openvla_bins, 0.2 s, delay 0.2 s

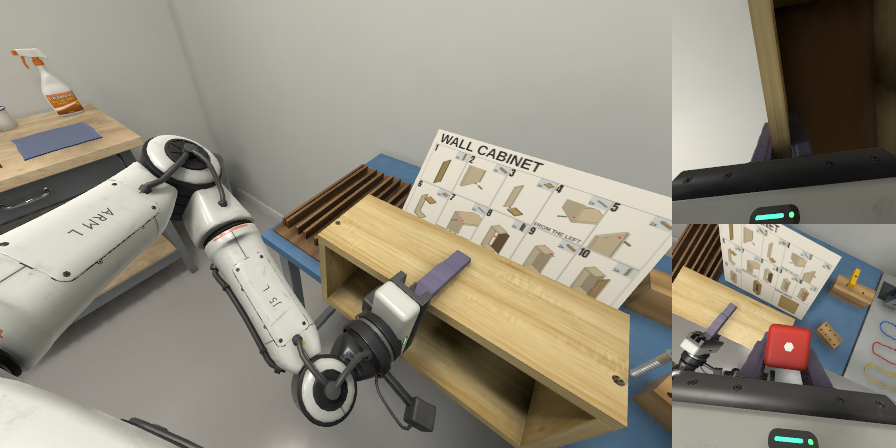R 303 14 150, 17 41 90, 92 26 -29, 42. L 185 64 405, 77 -43 47, 0 74 68, 16. Base. Camera 502, 0 -74 -68

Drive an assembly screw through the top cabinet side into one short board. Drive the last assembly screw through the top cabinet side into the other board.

128 132 131 129 128 127 63 128 128 128 128 128 128 0 128 128 128
